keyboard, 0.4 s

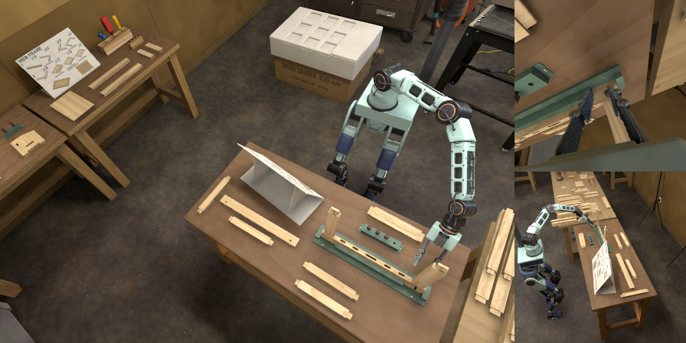R 530 1263 342, -34 81 -48, 71 -11 -69, 36. Base. Camera 1353, -9 83 55, 99 11 0

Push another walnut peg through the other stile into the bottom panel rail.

> a27 r9 w23 i5 e13 l17
